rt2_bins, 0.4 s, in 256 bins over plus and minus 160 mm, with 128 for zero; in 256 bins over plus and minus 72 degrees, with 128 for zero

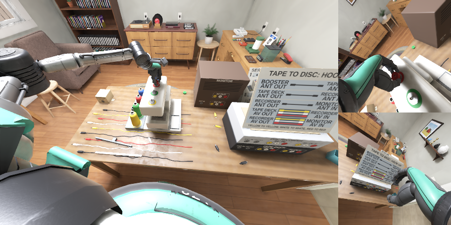R 314 -398 544, 14 0 -99, 99 0 14, 44, tips 16 17 125, 24 76 125, 6 76 125, -10 40 66, -21 39 59. L 581 287 262, -1 3 -100, -100 1 1, 19, tips 17 -29 124, 24 -61 125, 5 -65 125, -9 -41 58, -21 -40 52. Base. Head 20 48. Camera 93 27 644, 59 23 -77, 34 -94 -2

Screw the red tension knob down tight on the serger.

0 128 128 128 128 128 128 138 128 128 128 128 128 128 128 128 128 128 128 128 128 128 128 127 128 128 127 129 64 244 127 128 128 127 129 128 128 128 128 128 126 127 128 127 127 128 128 128 128 128
